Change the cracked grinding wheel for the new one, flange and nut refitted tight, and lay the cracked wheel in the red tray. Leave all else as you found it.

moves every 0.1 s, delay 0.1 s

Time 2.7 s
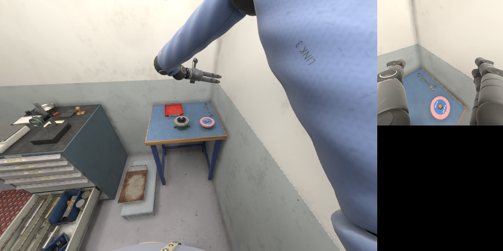C541 R529577465564533570574497433152t500408677i515590678m485590678e534484342 E511541

R499498499
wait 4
R500499498
hold
hold
hold
Rt500501500i500499500m500499500
Rt500509500i500491500m500491500
Rt500512500i500488500m500488500
Rt500511499i500489499m500489499
Rt500508499i500490499m500490499
Rt500506500i500489500m500489500
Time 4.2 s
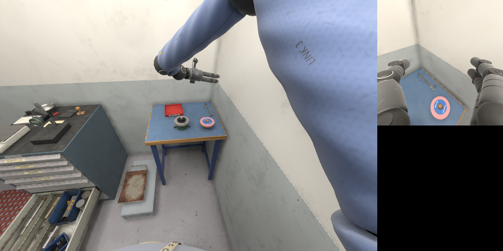C541 R529577465564533570574497433135t500420677i515578678m485578678e534484342 E511541

Rt500506500i500488500m500488500
Rt500506500i500488500m500488500
Rt500507500i500488500m500488500
R499498498t500508500i500488500m500488500
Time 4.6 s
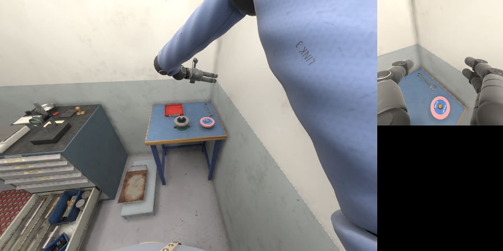C541 R529577465564533570574497433113t500428677i515564678m485564678e534484342 E511541

R499497498t500509500i500488500m500488500
R499497498t500509500i500488497m500488497
Rt500509500i500488492m500488492
Rt500510500i500487486m500487486
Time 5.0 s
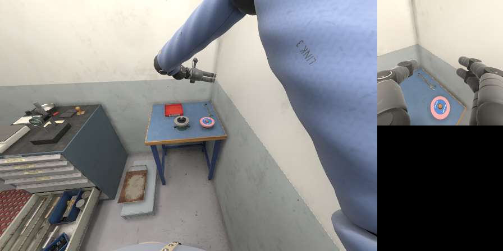C541 R529576465564533570574497433088t500438677i515549677m485549677e534484341 E511541

Rt500510500i500488486m500488486
Rt500510496i500489490m500489490
Rt500512489i500490495m500490495
Rt500512485i500491499m500491499 B502503504
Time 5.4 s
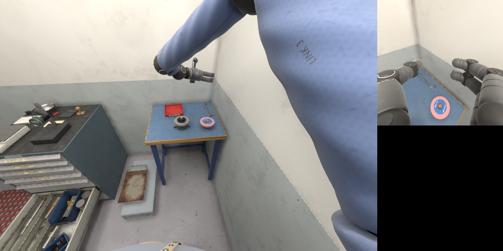C541 R529576465564533570574497433059t500451676i515532661m485532661e534484341 E511541

Rt500512486i500495500m500495500 B506508513
Rt500510492i500495500m500495500 B511515523
Rt500507497i500496500m500496500 B517522533
Rt500506500 B521529543
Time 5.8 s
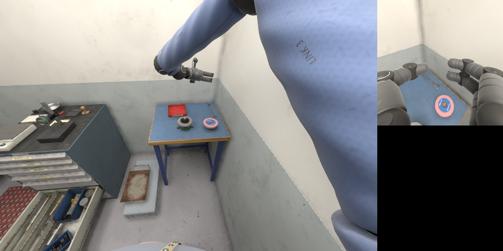C540 R528576465564533570575497433035t500467659i515524660m485524660e533484343 E511541

Rt500505500i500498500m500498500 B525536552
Rt500507500 B528541559
Rt500504499i500498499m500498499 B531545566
Rt500502500i500499500m500499500 B533550574
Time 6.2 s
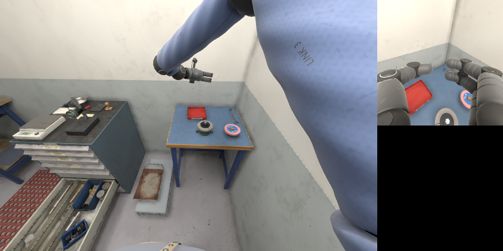C541 R528577465564533570574497433024t500474659i515521660m485521660e533485342 E511541

Rt500502499i500498499m500498499 B535554579
R497499499500500499500t500505497i500495498m500495498 B537556581
Rt500501500i500501500m500501500 B538557583
Rt500500501i500502501m500502501 B539558585
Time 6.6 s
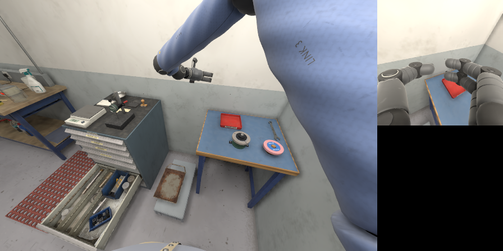C541 R528577465564533570574496433018t500478657i515519659m485519659e533484341 E511541

B538557583
B538557583
B536554579
B534552575
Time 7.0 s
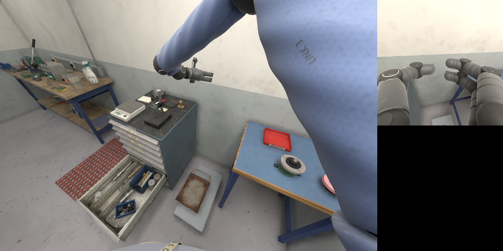C541 R528577464564533569574496433019t500478658i515520660m485520660e534484340 E511541

B531547568
B529543562
B525536554
B522531546
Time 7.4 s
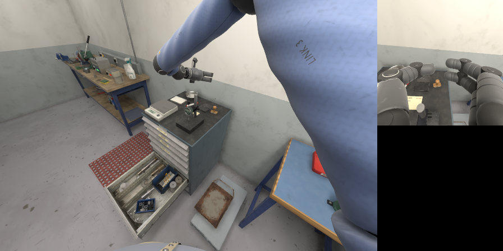C541 R528577464564532569574496433019t500478658i515520660m485520660e534484340 E511541

B517524536
B513518526
B508510516
hold
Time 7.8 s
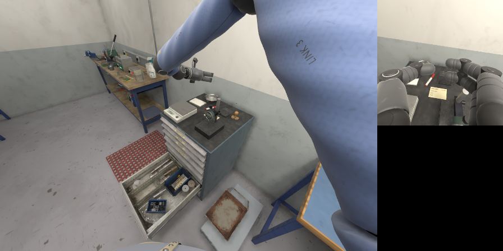C541 R529577464564532569574496433019t500478658i515520660m485520660e535484340 E511541

hold
hold
hold
hold
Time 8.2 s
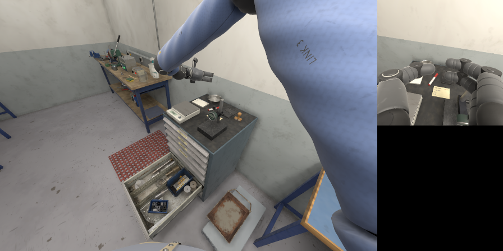C541 R529576464564532570574496433019t500478658i515520660m485520660e534484341 E511541

hold
hold
hold
hold
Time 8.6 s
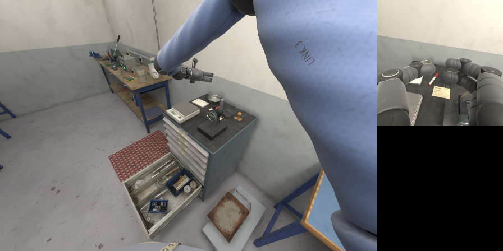C541 R529577465564532570574496433019t500478658i515520660m485520660e534484341 E511541

E488499
E462498
E428496
E397495
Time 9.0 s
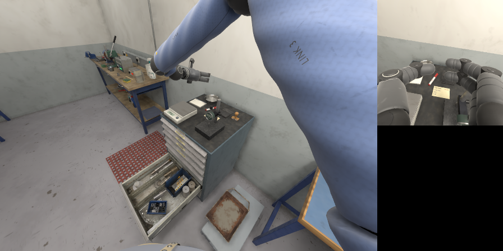C540 R518577466561532572577496437019t500478658i515520660m485520660e529484343 E509541

E378494
E377493
E395494
E428496
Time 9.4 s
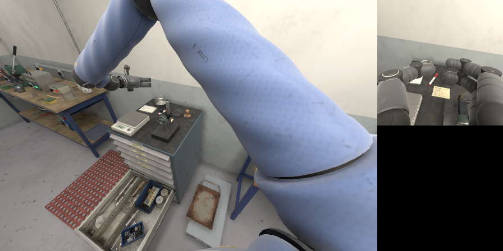C539 R413577449523532592597496477019t500478658i515520660m485520660e477485344 E483539

hold
hold
hold
hold
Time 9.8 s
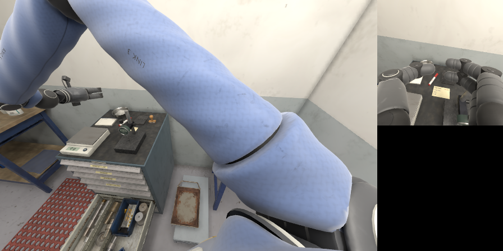C538 R363577422500532595600496501019t500478658i515520660m485520660e450485335 E469538

hold
hold
R508498497498500504500
R516498494495500509500
R529496492490499515500
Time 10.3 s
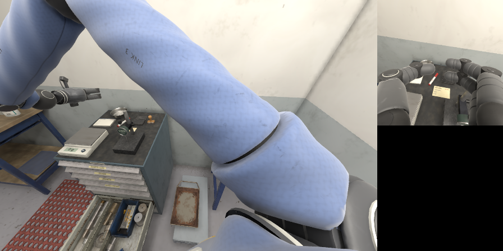C538 R362577421499533594600498502019t500478658i515520660m485520660e451484335 E468538

R538496490487499519500e558466531
R544494489485500521500e567465532
R542496487484500521500e571474535
R539496488484501520500
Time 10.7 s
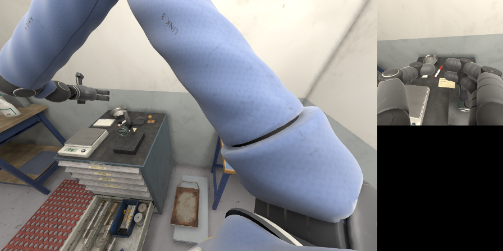C538 R376577417488546588597523501019t500478658i515520660m485520660e472471346 E468538

R537497489484501520500
R536497489483501519500
R537496488483502518500
R536496488484502517500e577505532
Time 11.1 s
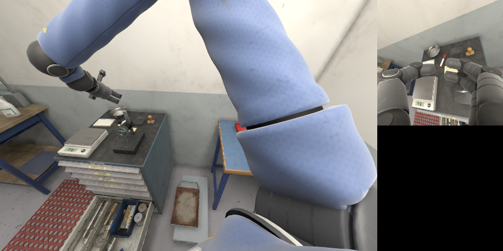C538 R391576412474559576587549491020t500478658i515520660m485520660e503465361 E468538

R535497488484502517500e578511530
R535497489483502517500e580517528
R536498490483502516500e582522526
R536498490482502516500e582527522
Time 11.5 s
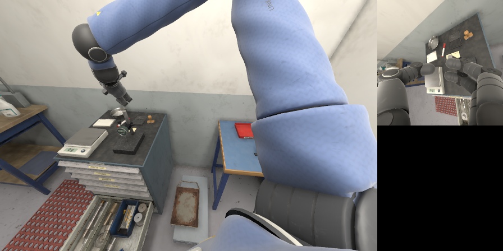C538 R405575407461567563572565475020t500478658i515520660m485520660e534467372 E468538

R536498489482502516500
R535497489482502515500
R535497489482503515500
R535498489481503514500
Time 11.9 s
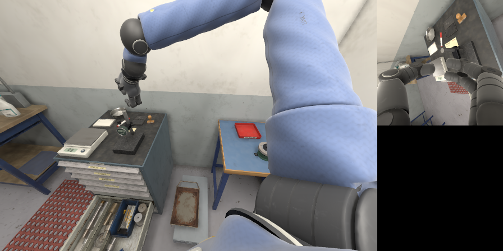C538 R420574403447570548555571456020t500478658i515520660m485520660e566478379 E468538

R535498489481502514500e578546502
R536499489480502514500e578547496
R538499489479502514500
R538498489479502514500
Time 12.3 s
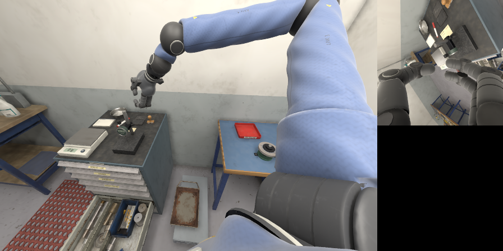C538 R434573399435569532538566435020t500478658i515520660m485520660e596494379 E468538

R538498489478502514500
R540498489477502514500
R541499488476501513500
R541499487475501513500e560554468
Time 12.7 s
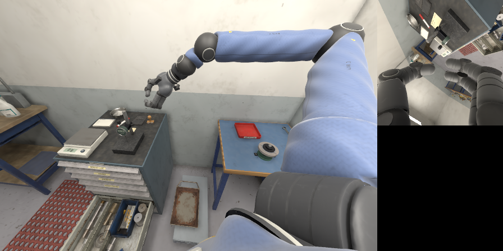C538 R450572394423562515523549416020t500478658i515520660m485520660e625516373 E468538

R541499488475501512500
R541499488475500512500
R532499490480500509500
R522499494486500506500
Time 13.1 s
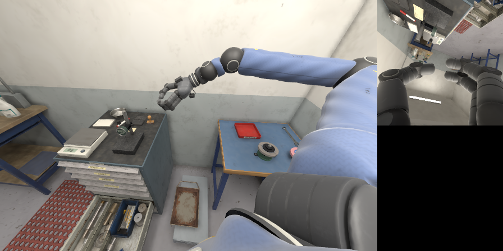C538 R466572389413549497515521403020t500478658i515520660m485520660e646537360 E468538

R511499496492499503500
hold
hold
hold
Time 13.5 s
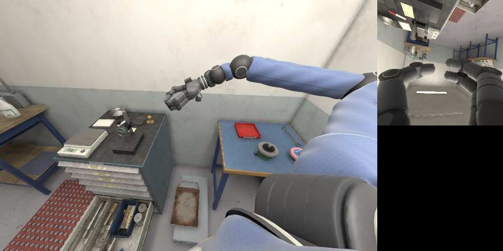C538 R472572387410543490515508401020t500478658i515520660m485520660e652544354 E468538

hold
R500499498
R499499498
hold
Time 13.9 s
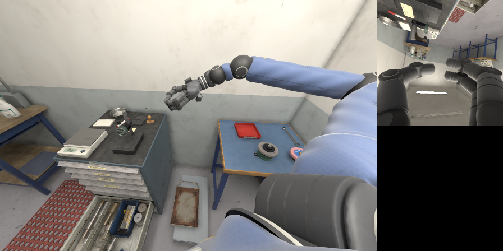C538 R473572387410543490515508401020t500478658i515520660m485520660e652544354 E468538

hold
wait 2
R500499498
R500500499
R501501500499501500500
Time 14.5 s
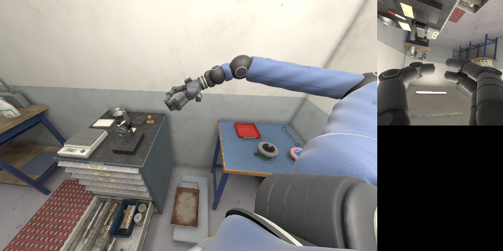C538 R473572387410543490515508401020t500478658i515520660m485520660e652544354 E468538

R502502501499502500500
R504503501499502500500
R505504502498502500500
R507505504498503500500
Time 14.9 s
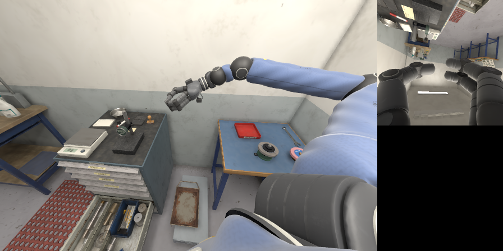C538 R474573388410543491513507401020t500478658i515520660m485520660e653545353 E468538

R508506505498504500500
R509507505497504500500
R510509506496505500500
R512510507496506500500
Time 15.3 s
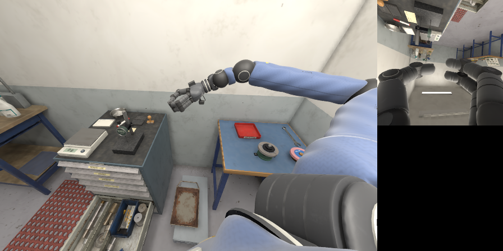C538 R477576391410543494508503400020t500478658i515520660m485520660e655549351 E468538

R513511507497506500500
R515512508496506500500
R517514509496506500500
R519515510495507499500
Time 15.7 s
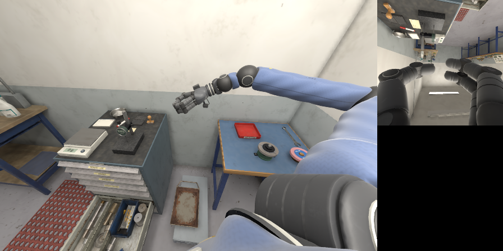C538 R483582395409542499500497400020t500478658i515520660m485520660e659553346 E468538

R521516509495508499500
R523516509495509499500
R525518509495509499500
R527519509495509498500e515506477
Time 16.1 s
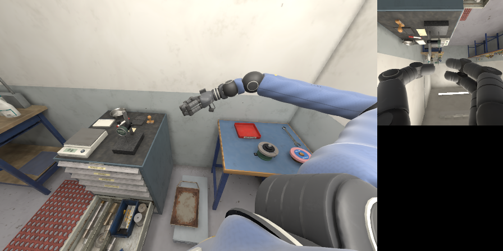C538 R492589400410543506489490401020t500478658i515520660m485520660e664559339 E468538

R529519509495509498500e515501475
R534522510494511497500e516500472
R541525511493513497500
R543524510493513497500
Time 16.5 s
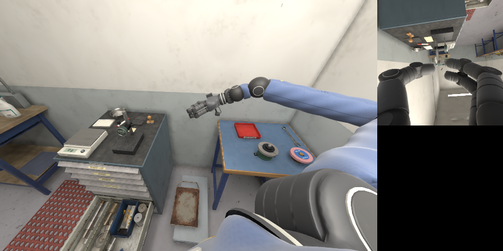C538 R502597404412546513477483404020t500478658i515520660m485520660e669561331 E468538

R540521507494512497500e515501468
R539521506495511496500e514497468
R541520505495511496500e513497469
R542519504495512496500e512496469
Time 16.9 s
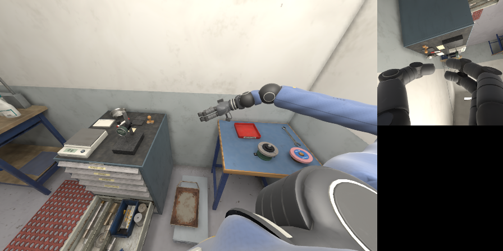C538 R520607409417551524460476412020t500478658i515520660m485520660e675562317 E468538

R545518504495512496500e512492468
R546517502495512495500
R547516500495512495500e510488467
R547513499496512495500e509483467
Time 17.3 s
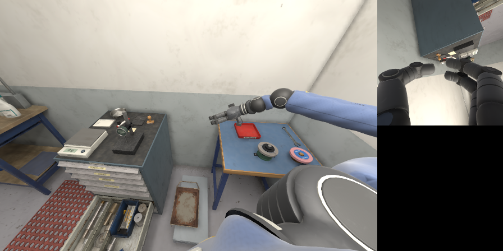C538 R539616411425557533444473422020t500478658i515520660m485520660e680560304 E468538

R548513497496511494500
R548511496496511494500e507482469
R548509496497511494500e505477470
R549508495497512494500e503477471
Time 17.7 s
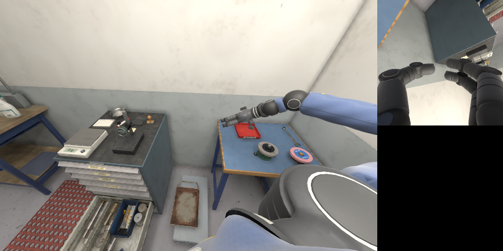C538 R559621411435564541431473433020t500478658i515520660m485520660e683553291 E468538

R547505494497511493500e503478473
R547503493497511493500e501476475
R545502492497510493500e500475477
R544499492498510493500e499473477
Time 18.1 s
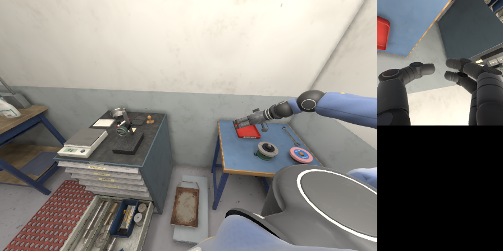C538 R580625409449572547419477447020t500478658i515520660m485520660e684543279 E468538

R542497492498509494500e498474479
R540497492498509494500e497475481
R538495492498508493500e497475483
R537494492498508493500e496475485
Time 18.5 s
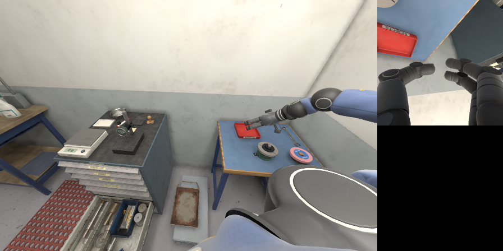C538 R598625407462577551411483459020t500478658i515520660m485520660e683532270 E468538

R534492492499508494500e495476486
R532491492499507494500e495477486
R529490492499506494500e494478489
R527490493499506494500e494479491
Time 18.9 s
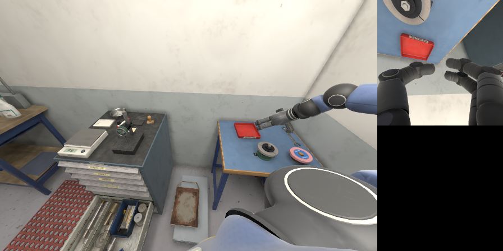C538 R614622403474581553405490469020t500478658i515520660m485520660e681522263 E468538

R524491494499505495500e495481492
R521491494500505495500e495483493
R520490495500505495500e495484494
R516491495500504496500e495486496
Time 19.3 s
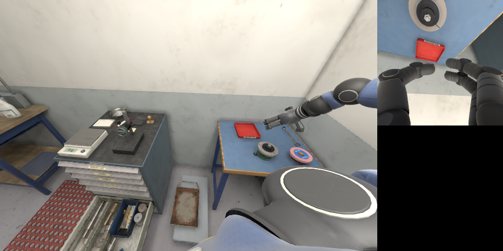C538 R625619401484583554403497476020t500478658i515520660m485520660e679513258 E468538

R514492496500503497500e495488497
R512492496500502497500e496490498
R509493497500502497500e497493500
R507494498500502498500e497494502
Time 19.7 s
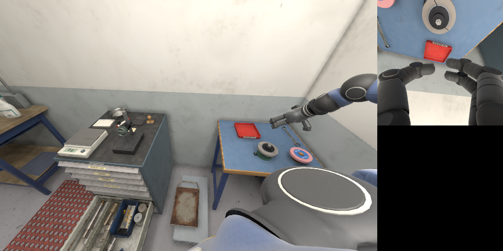C538 R632616399491584554402502481020t500478658i515520660m485520660e677507256 E468538

R504496498e498497501
R502497499500501499500e500499501
hold
hold
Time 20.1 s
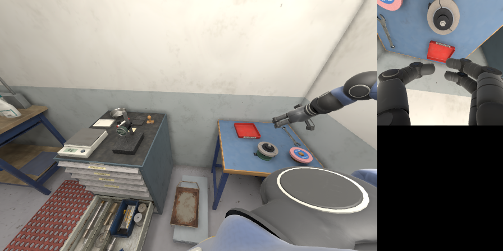C538 R634614399494584554402503483020t500478658i515520660m485520660e676504255 E468538

hold
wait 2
R498498500
R498498501
R498499501
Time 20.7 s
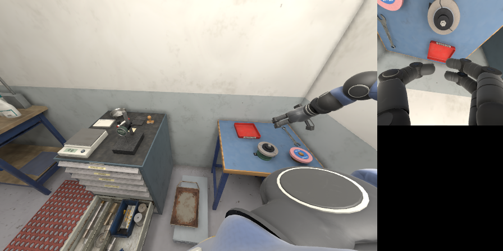C538 R634614399494584554401504483020t500478658i515520660m485520660e675504255 E468538

hold
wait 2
R499500499
R499506500e501510503
R499514500e501518503
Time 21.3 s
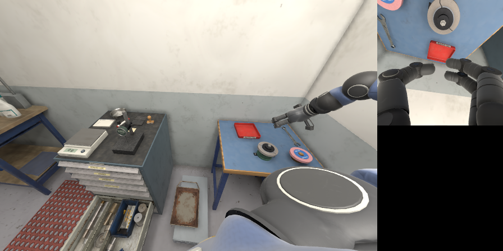C538 R634615399494584554401504483020t500478658i515520660m485520660e676505256 E468538

R498522500e501524504
R499525500e501525504
R499524500e501525503
R499523499e501526503
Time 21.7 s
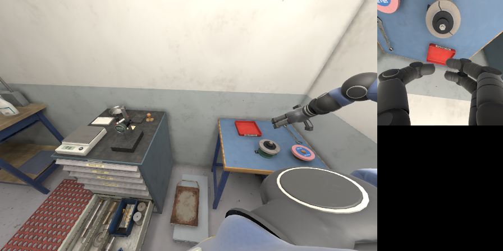C538 R634616399494584554401504483020t500478658i515520660m485520660e676505256 E468538

R498520499e501525502
R498518499e501523502
R499518500e501522502
R499519500e501522503
